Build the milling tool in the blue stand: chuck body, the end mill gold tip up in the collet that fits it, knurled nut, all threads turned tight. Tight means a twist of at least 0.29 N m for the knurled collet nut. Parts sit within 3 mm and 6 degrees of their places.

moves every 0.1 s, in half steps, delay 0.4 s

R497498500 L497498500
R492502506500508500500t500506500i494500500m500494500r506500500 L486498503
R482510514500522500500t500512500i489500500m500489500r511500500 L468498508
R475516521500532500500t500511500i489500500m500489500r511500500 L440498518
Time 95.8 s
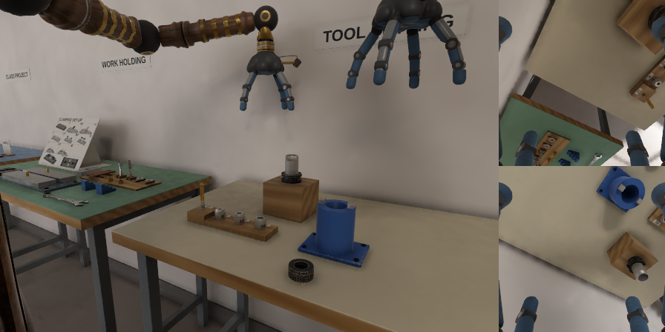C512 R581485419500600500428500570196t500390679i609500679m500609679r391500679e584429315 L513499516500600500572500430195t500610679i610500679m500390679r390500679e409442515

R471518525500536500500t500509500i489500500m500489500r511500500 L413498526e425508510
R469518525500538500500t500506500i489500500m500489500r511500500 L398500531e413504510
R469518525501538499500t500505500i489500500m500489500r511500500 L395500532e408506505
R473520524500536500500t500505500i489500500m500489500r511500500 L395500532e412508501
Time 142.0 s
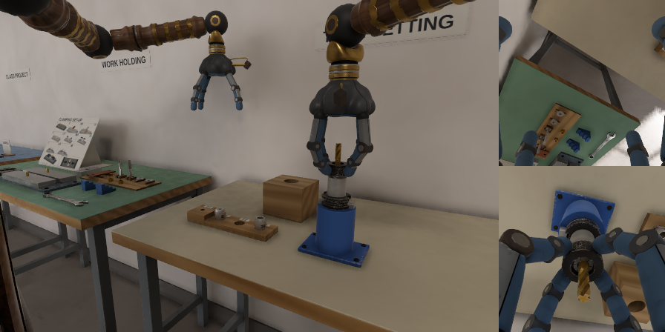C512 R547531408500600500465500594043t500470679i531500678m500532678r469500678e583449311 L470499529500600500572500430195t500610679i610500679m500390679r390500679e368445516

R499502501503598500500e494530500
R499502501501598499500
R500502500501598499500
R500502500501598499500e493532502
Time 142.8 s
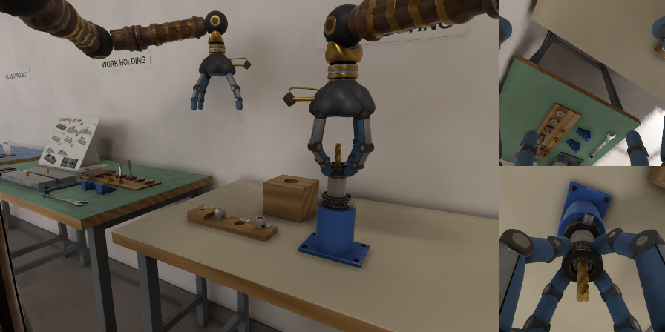C512 R547531408500600500590500544043t500470679i531500678m500532678r469500678e582461310 L470499530500600500572500430195t500610679i610500679m500390679r390500679e368445516

R501502499501594499500t500515493i479501490m500479490r521499489
R501502499500578500500t500504499i494500498m500493498r507500498e492528503
R500502500500552500500t500499500i501500500m500501500r499500500
R499502499500506497500t500499500i501500500m500501500r499500500
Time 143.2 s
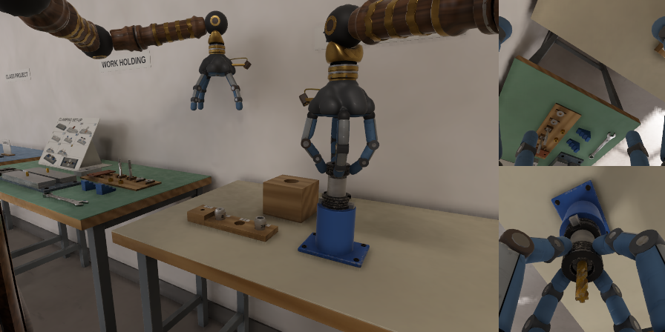C512 R547531408500600500596500472043t500470679i531500678m499532678r469500678e580468310 L470499530500600500572500430195t500610679i610500679m500390679r390500679e368445516

R500502497500462497500t500498499i502500499m500501499r499500499
R500502497500428500500t500498500i502500500m500502500r499500500e509474502
R500500497500408500500t500493500i506500500m501506500r495501500
R499498499500402500500t500492500i507500501m501507500r493501500e511464502
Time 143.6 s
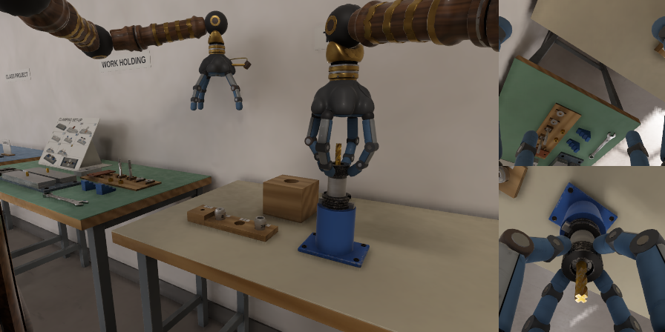C512 R547531409500600500573500431046t500469679i532500679m499534679r467500679e578473310 L470499530500600500572500430195t500610679i610500679m500390679r390500679e368445516

R499498499500402500500t500495500i505500501m501503500
R499498499500402500500i502500500r498500500e509468505
R499498499500402500500
R500500497499402501500e507470504
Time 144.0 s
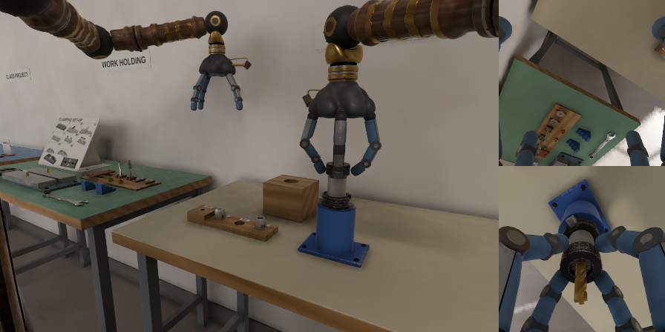C512 R547532409500600500596500472052t500465679i535500678m499536679r465500679e580469310 L470499530500600500572500430195t500610679i610500679m500390679r390500679e368445516

R500500497499404501500
R500498497500404500500e506470505
R499498499501402501500
R499498499500402500500
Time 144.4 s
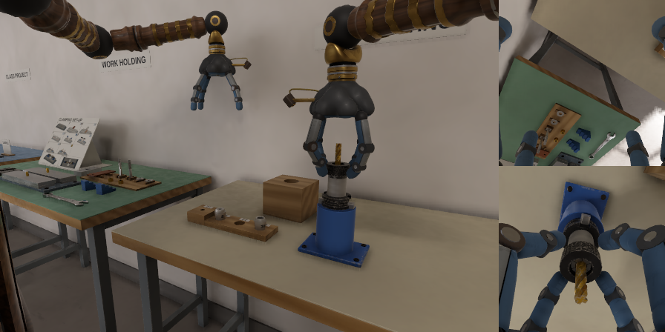C512 R547532409501600500585500553060t500460679i539500679m500540679r460500679e582461310 L470499530500600500572500430195t500610679i610500679m500390679r390500679e368445516

R500498497500404500500e505472507
R500498497500406500500
R499498499500408500500
R497500497500408500500e503480506
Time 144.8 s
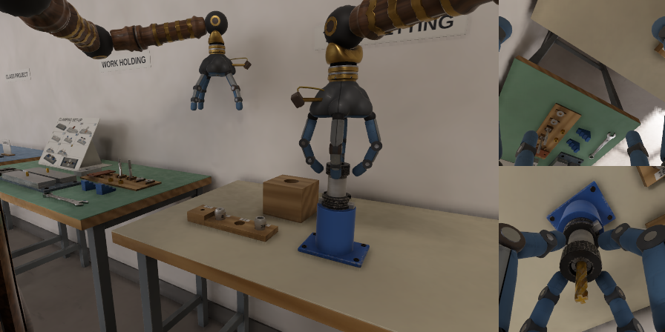C512 R547532409500600500527500596060t500460679i539500679m500540679r460500679e583455311 L470499530500600500572500430195t500610679i610500679m500390679r390500679e368445516

R499500499500406500500
R499498499500406500500
R499498499500408500500e502482510
R500498497500408500500
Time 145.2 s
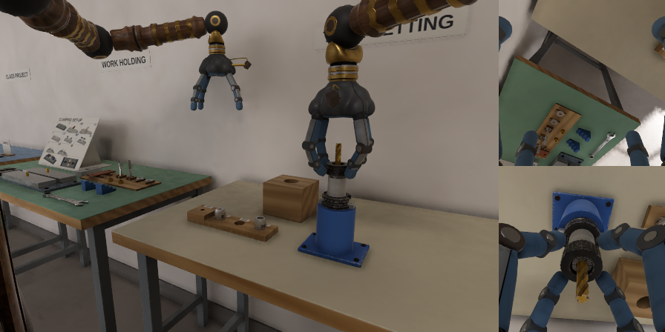C512 R547532408500600500458500591060t500460679i539500679m500540679r460500679e583450311 L470499530500600500572500430195t500610679i610500679m500390679r390500679e368445516

R500498497500406500500e502478507
R499500499500406500500
R499498499500406500500
R500498497500408500500e502484504
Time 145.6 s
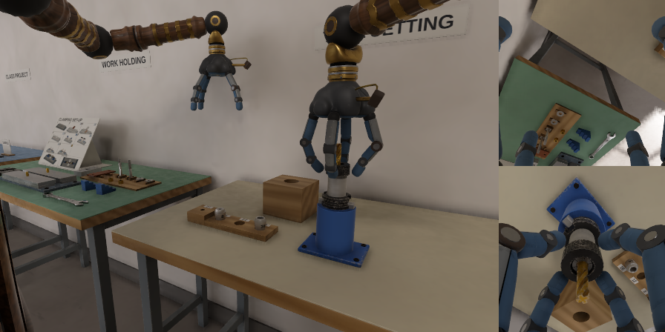C512 R547532409500600500409500541060t500460679i539500679m500540679r460500679e584445312 L470499530500600500572500430195t500610679i610500679m500390679r390500679e368445516

R500498497500408500500
R497500497500406500500e502484504
R499500499501406501500
R499498499501408501500e500484506
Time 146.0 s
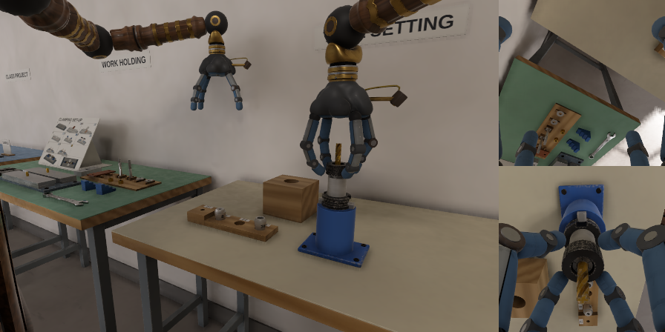C512 R547532409500600500404500471060t500460679i539500679m500540679r460500679e584441313 L470499530500600500572500430195t500610679i610500679m500390679r390500679e368445516

R500496497500408500500
R500498497500406500500t500502500m500499500r501500500
R499502499500418500500t500508500i494500500m500493500r507500500
R499498499501436499500t500513500i489500500m500488500r512500500
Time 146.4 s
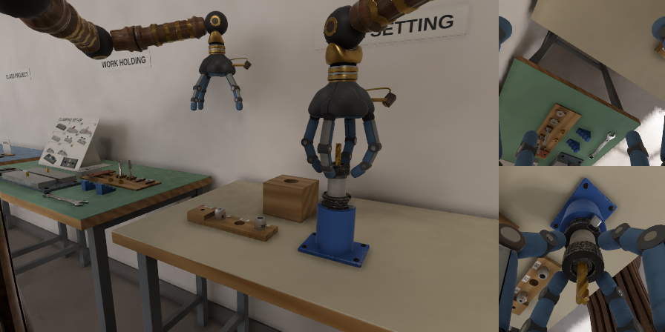C512 R547532409500600500446500416060t500460679i539500679m500540679r460500679e584437314 L470499530500600500572500430195t500610679i610500679m500390679r390500679e368445516

R499498499500460500500t500506500i489500500m500489500r512500500e500494506
Rt500503500i495500500m500500499r506500500
Rt500508496i493500496m500490495r509500495
Rt500516492i482500490m500479489r519500489
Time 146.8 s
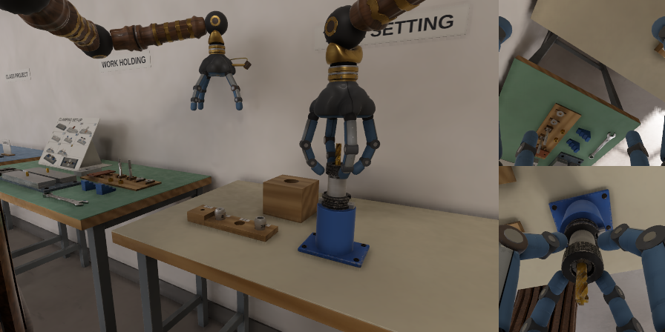C512 R547532409500600500507500400052t500465679i537500679m500536679r463500679e584434315 L470499530500600500572500430195t500610679i610500679m500390679r390500679e368444516

Rt500520490i474499486m500471486r527500485
R500498497501516499500t500520490i474499486m501471485r528500485
R500498497501538499500t500522488i471499484m501468483r530500483
R500498497500564500500e501510499
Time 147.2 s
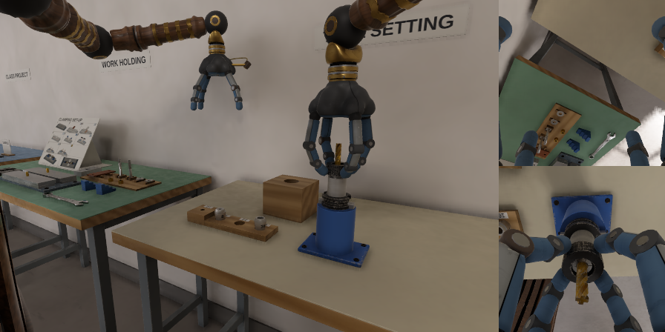C512 R547532409500600500519500402045t500469679i533501679m500534679r468500680e584433315 L470499530500600500572500430195t500610679i610500679m500390679r390500679e368445516

R500498497500582500500m499469484r529499484
R500498497500592500500i471501484m499469483e500514503
R499498499500594500500
R497498497500594500500
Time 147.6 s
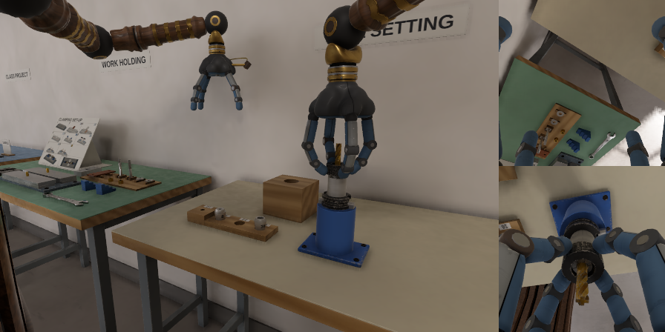C512 R547532409500600500500500400043t500470679i532499678m501532679r469501678e584434315 L470499530500600500572500430195t500610679i610500679m500390679r390500679e368445516

R497496497500594500500i470501484m498468483r530498484e501516501
R497498497500594500500
R499498499501592499500
R499496499501592499500e500514500
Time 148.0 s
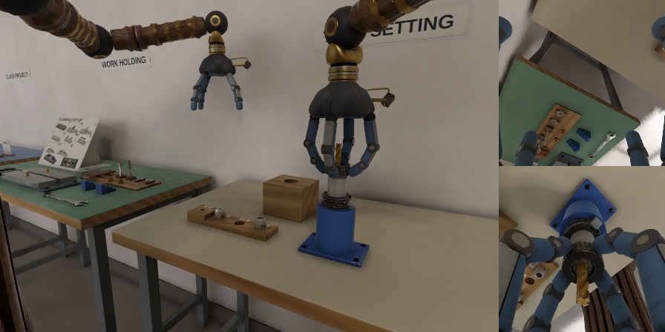C512 R547532409500600500436500423043t500470679i532500678m501532679r469501678e584437314 L470499530500600500572500430195t500610679i610500679m500390679r390500679e368445516

R497498500500594500500
R497498500500594500500
R497498500500594500500e500518500
R497498500500594500500
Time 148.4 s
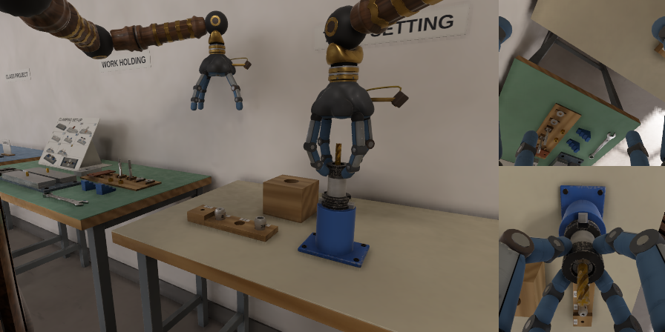C512 R548532408500600500401500483043t500470679i532500678m500532679r469501678e584441313 L471499529500600500572500430195t500610679i610500679m500390679r390500679e368445516

R497498500500594500500
R497498500501594499500i470502484
R497498500501592499500e499520501
R499498501500592500500
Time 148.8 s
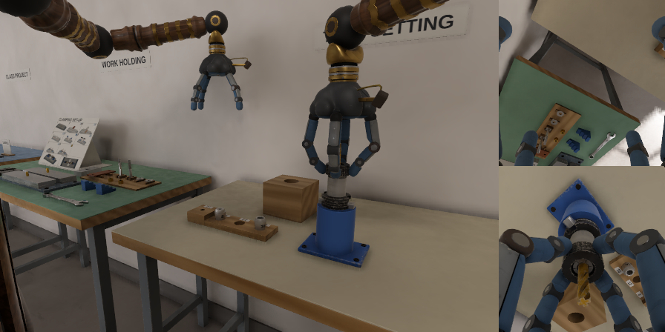C512 R548532408500600500414500552043t500470679i532500678m500532679r469501678e584444312 L471499529500600500572500430195t500610679i610500679m500390679r390500679e368445516

R499498501500594500500
R499498501500596500500e499522499
R497498500500596500500
R499498501501596499500
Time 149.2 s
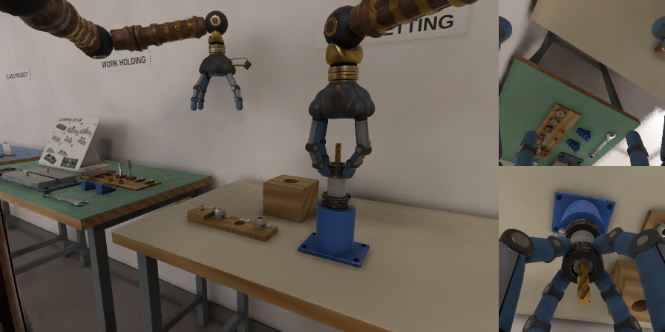C512 R547532408500600500468500595043t500470679i532500678m500532678r469500679e583449311 L470499529500600500572500430195t500610679i610500679m500390679r390500679e368445516

R500498500501598499500e496530499
R500498500500598500500
R500498500500598500500
R500498500501598499500e494530500
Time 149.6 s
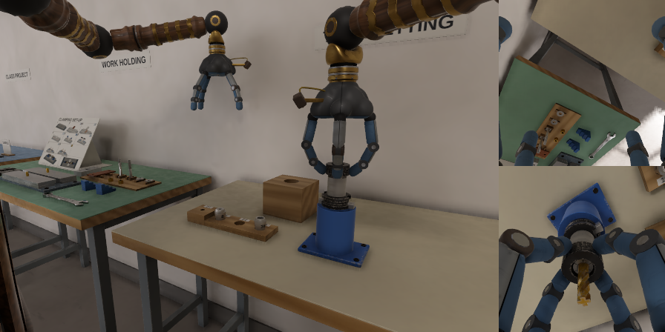C512 R547532408500600499539501592043t500470679i531500678m500532678r469500679e583454311 L470499529500600500572500430195t500610679i610500679m500390679r390500679e368445516

R500498500501598499500
R500498500500598500500e493530502
R500498500500598500500
R500498500501598499500e492532503
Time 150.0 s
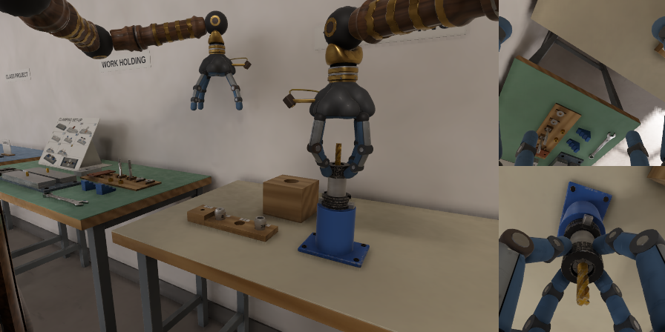C512 R547532408500600500591500541043t500470679i531500678m500532678r469500679e582461310 L470499530500600500572500430195t500610679i610500679m500390679r390500679e368445516

R499498499501592499500t500514494i482501492m499481492r519499491
R500498497500574500500t500502499i497500499m500496499r504500499
R500498497500542500500t500499500i501500500m500501500r499500500
R499498499500496500500t500499500i501500500r499500500e503494503
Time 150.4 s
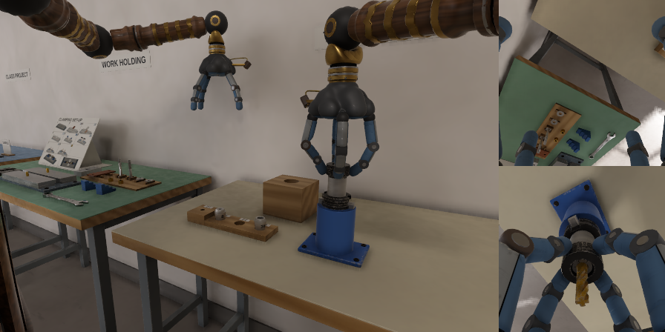C512 R547532408500600500595500469043t500470679i531500678m499532678r469500679e580468310 L470499530500600500572500430195t500610679i610500679m500390679r390500679e368445516

R499498499500454500500t500499499i501500499m500502499r499500499e509476502
R500500497500422500500t500498499i502500499m500502499r498500499
R499498499500406500500t500492499i507500499m501507499r493500499e510468504
R499498499500402500500i507500501r493501500
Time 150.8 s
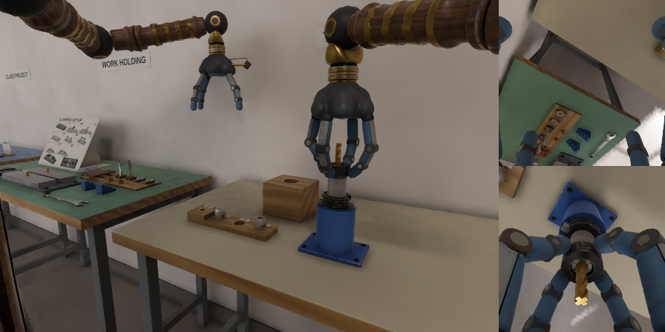C512 R547532408500600500573500432047t500468679i533500679m500534679r467500680e578474310 L470499530500600500572500430195t500610679i610500679m500390679r390500679e368445516

R499498499500402500500t500495500i504500501m501503501r495500500e510466504
R500500497501402501500
R500498497501402501500r501500500e506470505
R500498497500404500500r501500500
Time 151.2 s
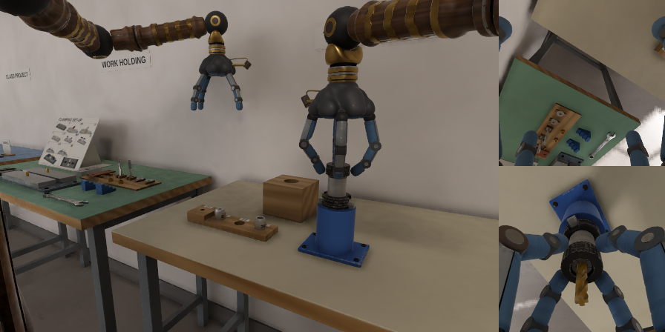C512 R547532409500600500599500484056t500463678i537500678m500538678r463500678e580468310 L470499530500600500572500430195t500610679i610500679m500390679r390500679e368445516

R499498499500404500500e507468507
R499498499500402500500
R500498497500402500500
R499498499500404500500e505474507
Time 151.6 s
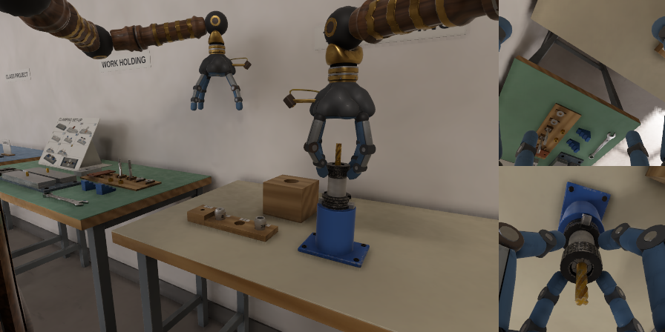C512 R547532408500600500588500548061t500460678i540500679m500540679r460500679e582461310 L470499530500600500572500430195t500610679i610500679m500390679r390500679e368445516

R500498497500406500500
R499500499500406500500e505474507
R499500499500406500500
R499498499500406500500
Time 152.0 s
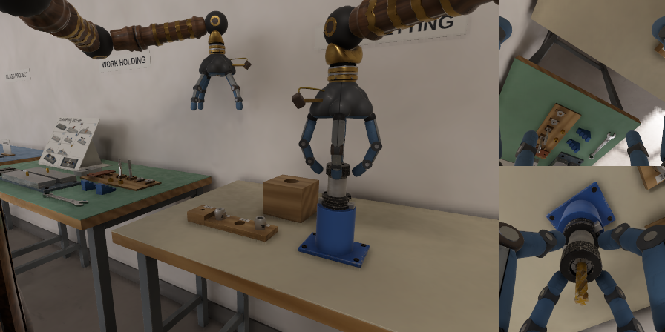C512 R547532409500600500524500597060t500460678i540500679m500540679r460500679e583455311 L470499530500600500572500430195t500610679i610500679m500390679r390500679e368445516

R500498497500406500500e502478510
R500498497500406500500
R499498499500408500500
R499498499500408500500e502480510
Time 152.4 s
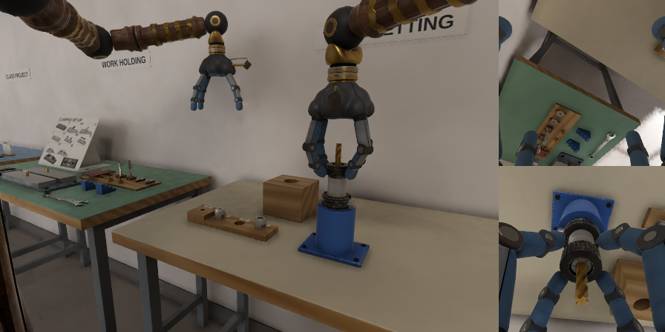C512 R547532409500600500454500589060t500460678i540500679m500540679r460500679e584449311 L470499530500600500572500430195t500610679i610500679m500390679r390500679e368445516

R499498499500406500500
R499498499500406500500
R500500497500408500500e502480507
R500500497500408500500
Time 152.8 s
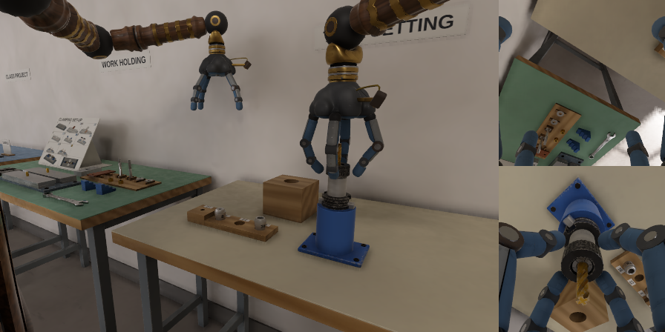C512 R547532409500600500407500538060t500460678i540500679m500540679r460500679e584445312 L470499530500600500572500430195t500610679i610500679m500390679r390500679e368445516

R498498496500406500500
R497498497500406500500e500486508
R499498499501408501500
R499498499501408501500
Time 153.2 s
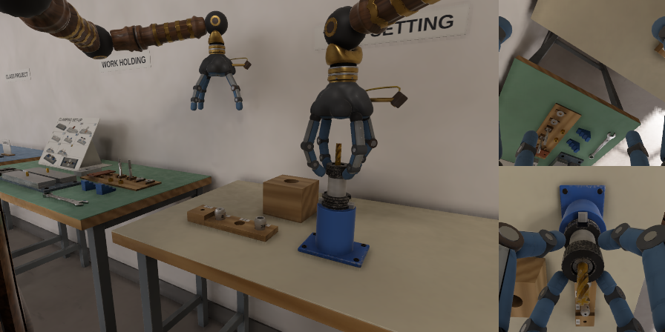C512 R547532409500600500405500468060t500460678i540500679m500540679r460500679e584440314 L470499530500600500572500430195t500610679i610500679m500390679r390500679e368445516

R500500497500406500500e500484508
R500498497500408500500t500501500i498500500m500497500r502500500
R499498499500422500500t500507500i492500500m500491500r507500500
R499498499500440500500t500511500i488500500m500488499r512500500
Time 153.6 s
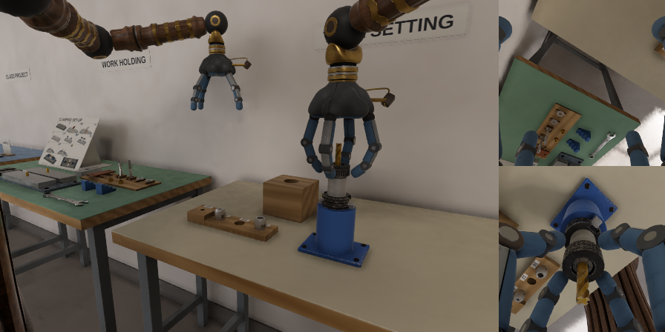C512 R547532409500600500449500414060t500460678i540500679m500540679r460500679e584436314 L470499530500600500572500430195t500610679i610500679m500390679r390500679e368445516

R500498497500466500500t500511500i489500500m500494499r511500500
Rt500504500i500499500m500499499r505500500
Rt500506497i488499495m501487495r510500495
Rt500514492i476499487m501475488r522500488
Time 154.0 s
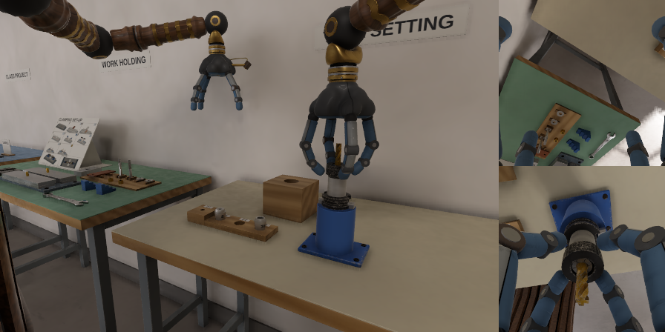C512 R547532409500600500510500400052t500464679i536500679m500535679r464500679e584433315 L470499530500600500572500430195t500610679i610500679m500390679r390500679e368445516

R499500499501502499500t500519489i469500482m501468483r529500483
R499498499501520499500t500520489i469500482m501469483r530501483e500498506
R500498500500542500500t500521489i467500481m501467482r531501482
R500498500500566500500
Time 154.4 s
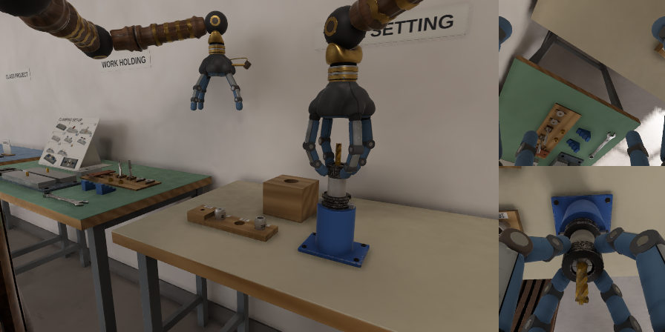C512 R547532408500600499519500402045t500468679i533500680m499533679r469500679e584433315 L470499530500600500572500430195t500610679i610500679m500390679r390500679e368445516

R499498499500586500500m500467481r531500482e501514499
R499498499503594500500
R499498499501594499500
R499498499500592500500e500516503
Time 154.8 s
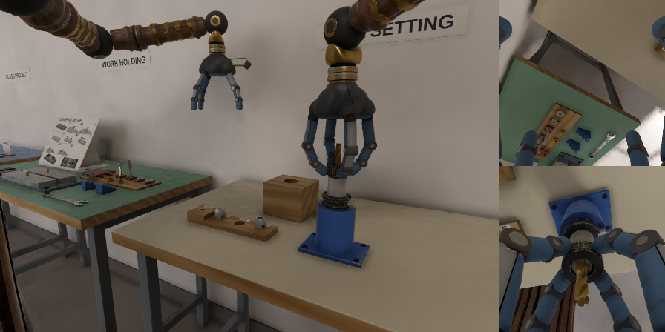C512 R547532408500600499497499400043t500469678i532500679m500532679r469500678e584433315 L470499530500600500572500430195t500610679i610500679m500390679r390500679e368445516

R499498499500592500500
R499498499500594500500
R499498499500594500500i467502481m499467482r531499482e500520500
R499498499501594499500
